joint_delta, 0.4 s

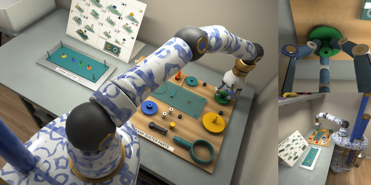R joints 15 73 -32 51 34 63 -103, 615 -289 49, 0 0 -100, 48 88 0, 18, tips 0 -15 147, 16 10 147, -16 9 147. Torso joints 592. Base. Camera -103 -179 785, 56 24 -79, 48 -87 7

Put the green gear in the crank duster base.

R423377494653478481510485t500504498i496497498m504497498 B500500500
